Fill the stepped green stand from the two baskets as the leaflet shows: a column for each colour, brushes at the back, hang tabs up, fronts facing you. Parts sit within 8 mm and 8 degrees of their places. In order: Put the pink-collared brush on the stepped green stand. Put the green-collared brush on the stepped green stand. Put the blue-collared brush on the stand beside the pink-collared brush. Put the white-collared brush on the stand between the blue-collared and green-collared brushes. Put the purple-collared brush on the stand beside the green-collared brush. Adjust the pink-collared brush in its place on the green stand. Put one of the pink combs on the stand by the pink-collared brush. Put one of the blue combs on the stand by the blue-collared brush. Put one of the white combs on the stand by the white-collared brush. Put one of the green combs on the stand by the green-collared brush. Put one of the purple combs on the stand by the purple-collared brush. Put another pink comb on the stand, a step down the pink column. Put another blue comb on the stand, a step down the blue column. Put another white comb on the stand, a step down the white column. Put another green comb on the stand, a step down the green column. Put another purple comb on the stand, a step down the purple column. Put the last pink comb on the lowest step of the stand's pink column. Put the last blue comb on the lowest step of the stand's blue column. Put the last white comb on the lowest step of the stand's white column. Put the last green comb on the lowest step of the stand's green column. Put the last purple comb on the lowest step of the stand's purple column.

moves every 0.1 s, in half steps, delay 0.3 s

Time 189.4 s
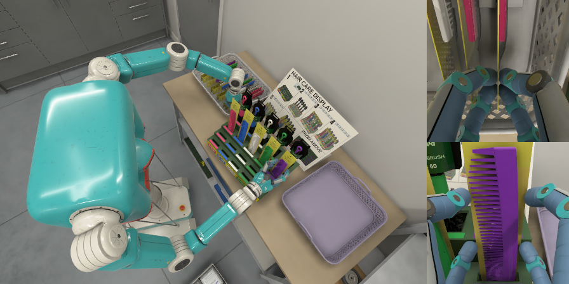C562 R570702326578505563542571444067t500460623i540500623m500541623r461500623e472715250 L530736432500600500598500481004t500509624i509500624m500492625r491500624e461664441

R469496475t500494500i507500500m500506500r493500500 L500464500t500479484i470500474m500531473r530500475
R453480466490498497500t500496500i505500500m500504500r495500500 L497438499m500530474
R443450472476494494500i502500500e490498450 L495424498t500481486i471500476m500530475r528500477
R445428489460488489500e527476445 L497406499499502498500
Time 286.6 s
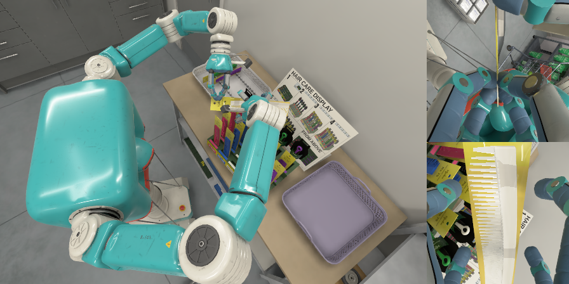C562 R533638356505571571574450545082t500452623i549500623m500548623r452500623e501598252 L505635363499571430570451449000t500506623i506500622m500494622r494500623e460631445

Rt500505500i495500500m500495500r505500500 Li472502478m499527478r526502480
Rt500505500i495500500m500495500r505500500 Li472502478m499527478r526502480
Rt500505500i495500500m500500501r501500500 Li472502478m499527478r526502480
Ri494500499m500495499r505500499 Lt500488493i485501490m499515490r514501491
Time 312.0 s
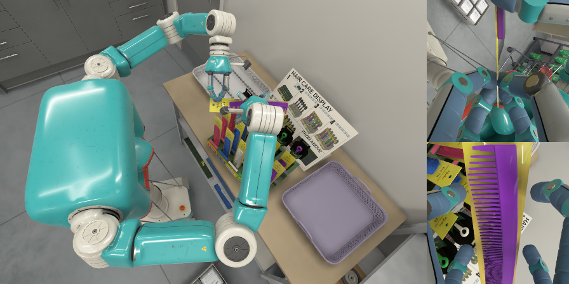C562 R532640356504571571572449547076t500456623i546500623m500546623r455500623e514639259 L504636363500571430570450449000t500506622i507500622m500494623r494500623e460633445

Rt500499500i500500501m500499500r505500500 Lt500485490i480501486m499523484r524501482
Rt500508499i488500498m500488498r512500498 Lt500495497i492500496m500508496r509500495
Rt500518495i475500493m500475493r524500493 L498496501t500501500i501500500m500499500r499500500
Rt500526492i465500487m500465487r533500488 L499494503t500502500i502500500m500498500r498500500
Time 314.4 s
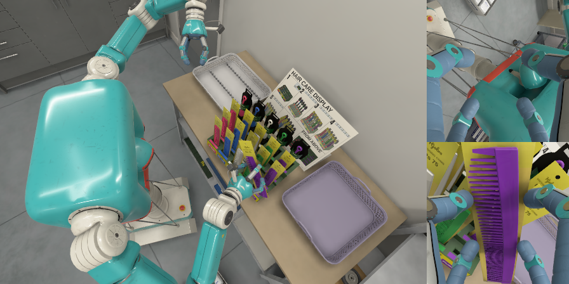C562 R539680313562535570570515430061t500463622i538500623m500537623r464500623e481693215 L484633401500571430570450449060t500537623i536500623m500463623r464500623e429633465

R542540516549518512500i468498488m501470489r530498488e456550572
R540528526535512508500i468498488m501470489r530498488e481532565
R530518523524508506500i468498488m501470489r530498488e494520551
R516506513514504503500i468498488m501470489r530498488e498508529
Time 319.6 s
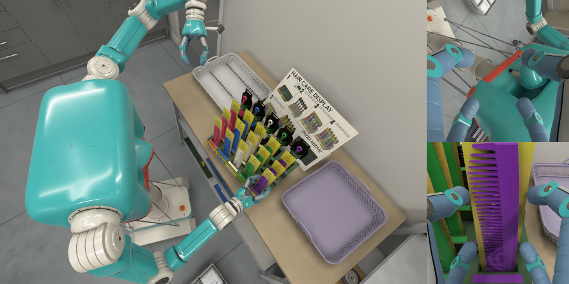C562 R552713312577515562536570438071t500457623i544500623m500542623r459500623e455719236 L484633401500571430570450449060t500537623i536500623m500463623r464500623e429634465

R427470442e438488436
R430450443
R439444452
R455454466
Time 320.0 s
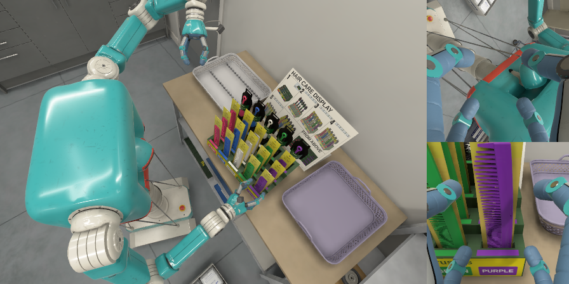C562 R543712305577515562535570438084t500451623i549500623m500548623r452500623e446719228 L484633401500571430570450449060t500537623i536500623m500463623r464500623e429634465

R473470480
hold
hold
hold
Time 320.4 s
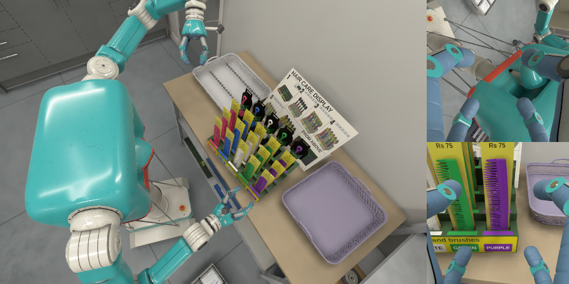C562 R530702294577515561535570438084t500451623i549500623m500549623r451500623e435716218 L484633401500571430570450449060t500537623i536500623m500463623r464500623e429634465

hold
hold
R500498500
hold
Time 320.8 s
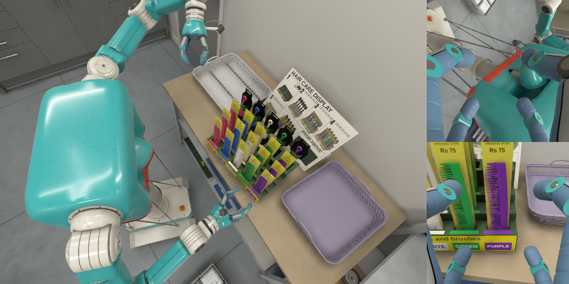C562 R529701294577515562535570438084t500451623i549500623m500549623r451500623e434715217 L484633401500571430570450449060t500537623i536500623m500463623r464500623e429634465

hold
hold
hold
hold
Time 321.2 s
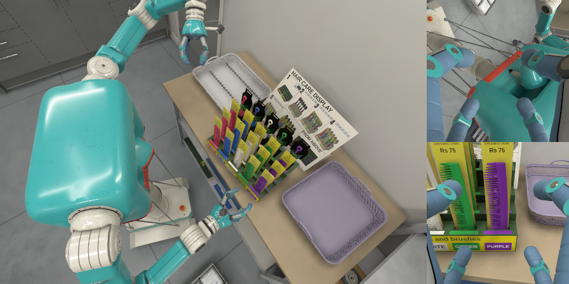C562 R529701294577515562535570438084t500451623i549500623m500549623r451500623e435715217 L484633401500571430570450449060t500537623i536500623m500463623r464500623e429634465

hold
hold
hold
hold
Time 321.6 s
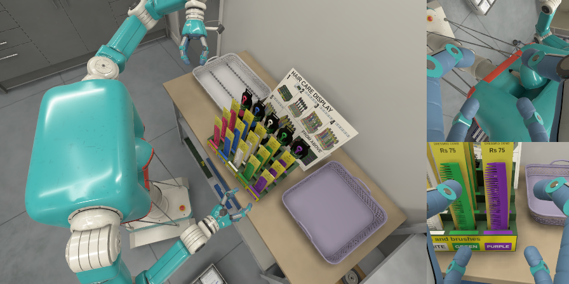C562 R529701294577515562535570438084t500451623i549500623m500549623r451500623e435715217 L484633401500571430570450449060t500537623i536500623m500463623r464500623e429634465

done
